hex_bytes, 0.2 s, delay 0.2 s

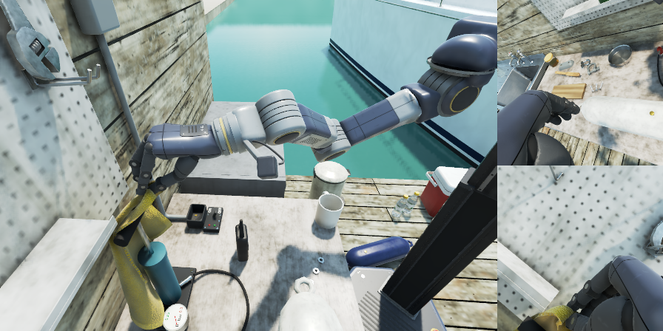R -165 269 282, -63 77 -13, -75 -64 -15, 0, tips 16 38 124, 22 53 126, 3 49 125, -12 47 122, -28 49 109. L 312 168 170, 0 100 0, 75 0 66, 96, tips 15 12 123, 21 -106 124, 4 -106 125, -13 -107 122, -28 -104 102. Camera 1575, -1 63 78, 100 1 0

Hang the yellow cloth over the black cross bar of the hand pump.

85665B82E8497FE7FFFFF800800800800800800800800800800800800800800800800800800800800800000800800800800800800800800800800800800800800800
